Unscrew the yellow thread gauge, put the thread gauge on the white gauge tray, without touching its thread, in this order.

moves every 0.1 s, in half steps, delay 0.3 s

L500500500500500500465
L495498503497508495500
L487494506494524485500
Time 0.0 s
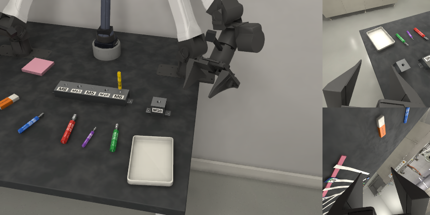C541 R372621431493563423568446450075 L529623403460568439424513564075

L480488510491544472500
L470482513485564461500
L461480516480580453500
L455480521477592448500
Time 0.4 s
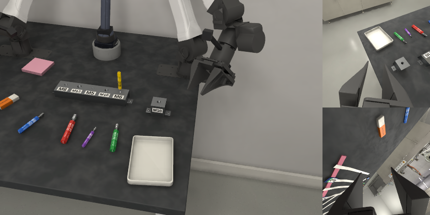C541 R372621431493563423568446450075 L527623404458569441432518571040

L450482523473600447500
L450484523471604448500
L450486523470606452500
L451488522468608456500
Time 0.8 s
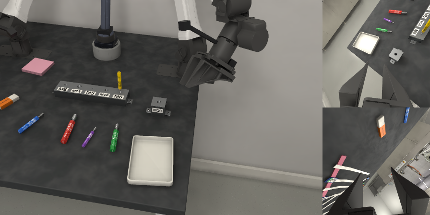C541 R372621431493563423568446450075 L519619408452576456486543589040

L453488522467608460500
L453490522468608462500
L453492522467610466500
L453494520468610468500
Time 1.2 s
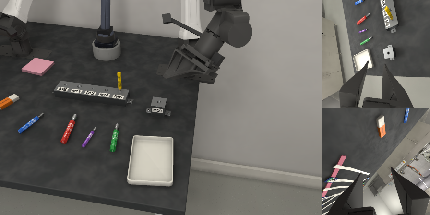C541 R372621431493563423568446450075 L511617412452583472550552569040

L453496520470612471500
L455496521471614473500
L457498522470612475500
L457500522472614478500
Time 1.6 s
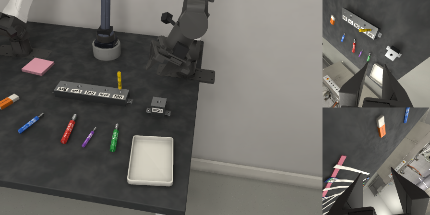C541 R372621431493563423568446450075 L501615417457590489590542495040

L458502520473616480500
L458502518475616481500
L461504516476616484500
L463504515478616484500
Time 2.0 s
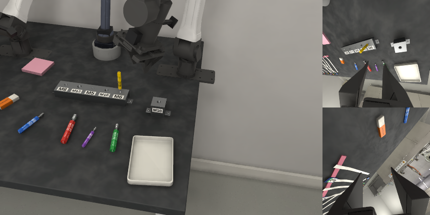C541 R372621431493563423568446450075 L493615421468595500565522427040

L465506516478618484500
L466506514480618485500
L468506513481618487500
L471508511484618486500
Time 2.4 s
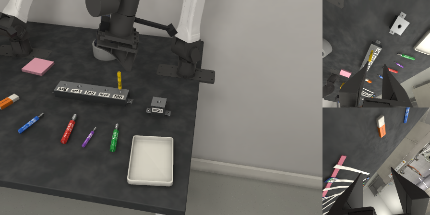C541 R372621431493563423568446450075 L486616424480598505496504400040

L475510511487608487500
L482512511490596486500
L489510509493576489500
L494508506495558490500
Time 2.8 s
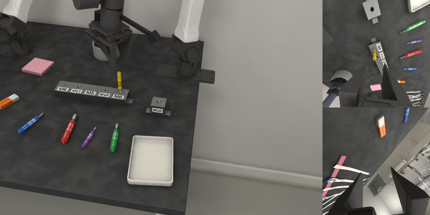C541 R372621431493563423568446450075 L480617426492600503427496431040

L496504505496536494500
L499502504497518497500
hold
hold
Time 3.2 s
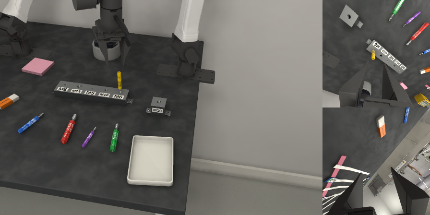C541 R372621431493563423568446450075 L477618427499600500404499472040

L516514497501490498500
L525528494499480496500
L525536496499472496500
L514536496499470497489
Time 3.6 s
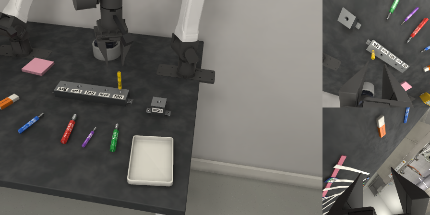C541 R372621431493563423568446450075 L477618427500600500403500475040

L506534496499470497500
L503530497499470496500
L503520499499470496500
L504512499499472496500
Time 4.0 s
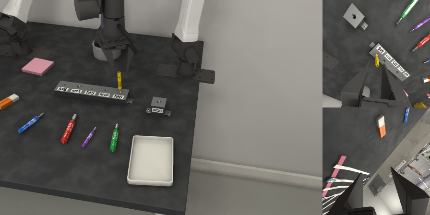C541 R372621431493563423568446450075 L480625427502600500409501459029

L503508497499480497500
hold
hold
L499498497500500500471
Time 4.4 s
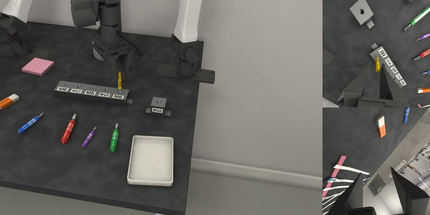C541 R372621431493563423568446450075 L481628427504600500418504443029

hold
hold
hold
hold
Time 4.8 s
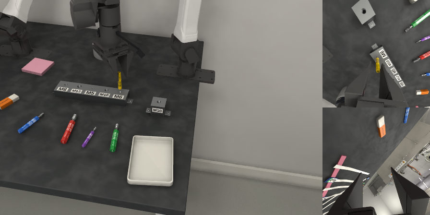C541 R372621431493563423568446450075 L481628427504600501419504442016

hold
L506500502499460497500
L506498502497418497500
L507498504497386497500
L507498504496374499500
L505500504496368499500
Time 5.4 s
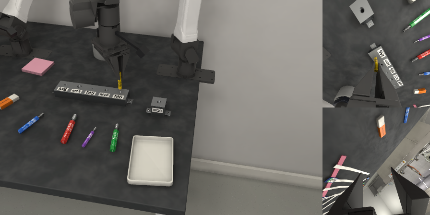C541 R372621431493563423568446450075 L480628426503600499423502436009

L503500503496364499500
L501500503494362498500
L502500501492364497500
L500502500494366498500
